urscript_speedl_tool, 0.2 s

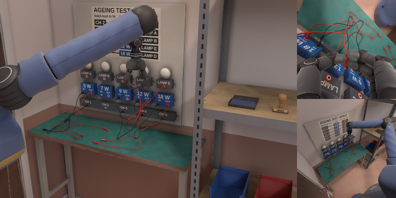R -69 515 1731, 1 100 2, -98 1 -19, 1, tips 0 -12 158, 15 10 159, -15 12 160. Base. Camera 817, 0 32 95, 100 0 0

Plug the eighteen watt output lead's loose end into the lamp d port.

speedl(in_tool([-0.082, -0.055, -0.001, 0.02, -0.05, 1.41]), a=5)
rq_move(255)
set_thumb([0.000, 0.000, 0.000])
set_index([0.000, 0.000, 0.000])
set_middle([0.000, 0.000, 0.000])
set_base([0.000, 0.000, 0.00])
